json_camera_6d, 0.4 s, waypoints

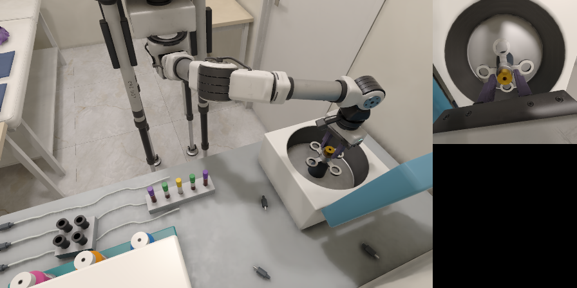R 358 17 764, -3 64 77, -46 -69 56, 37. Base. Camera 775, 3 -64 -77
{"arm": {"position": [0.358, 0.017, 0.764], "rotation": [-0.889, 0.337, -0.309, -0.457, -0.694, 0.557], "gripper": 0.037}, "base": [0.000, 0.000, 0.000]}

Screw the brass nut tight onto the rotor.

{"arm": {"position": [0.358, 0.017, 0.764], "rotation": [-0.611, 0.600, -0.516, -0.791, -0.485, 0.373], "gripper": 0.037}, "base": [0.000, 0.000, 0.000]}
